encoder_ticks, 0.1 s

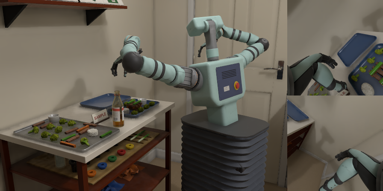R joints 96 124 -48 132 -98 93 -167, 355 -338 276, 0 1 -100, 100 0 0, 81, tips 13 -10 103, 18 89 104, 3 90 105. L joints 92 109 -55 127 118 -98 91, 430 349 231, 0 -1 -100, -96 -27 0, 52, tips 13 -8 105, 20 -72 105, 5 -72 105. Torso joints 198. Base. Camera -819 1306 508, 72 -65 -25, -67 -74 -2
3139,3455,1506,3546,929,3100,143,81,13,-10,103,18,89,104,3,90,105,3100,3288,1425,3496,3394,935,3084,52,13,-8,105,20,-72,105,5,-72,105,198,0,0,2048

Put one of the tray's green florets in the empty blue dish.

3138,3457,1506,3546,928,3104,138,81,13,-10,103,18,89,104,3,90,105,3036,3362,1388,3456,3325,1030,3017,53,13,-7,105,20,-73,105,6,-72,105,197,0,0,2048
